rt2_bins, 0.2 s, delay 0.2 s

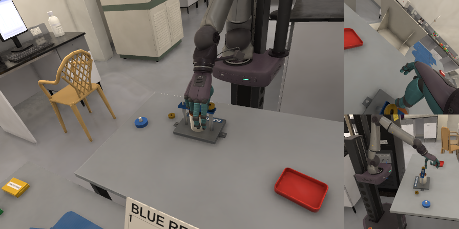R 551 114 133, 0 0 -100, 97 25 0, 75, tips 5 4 123, 24 94 125, 6 95 125, -10 40 66, -22 39 59. Base. Camera 1027 426 578, -58 -56 -60, -60 79 -15

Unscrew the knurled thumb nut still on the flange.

0 121 121 128 128 128 128 48 130 125 128 128 128 128 128 128 128 128 128 128 128 128 128 128 128 128
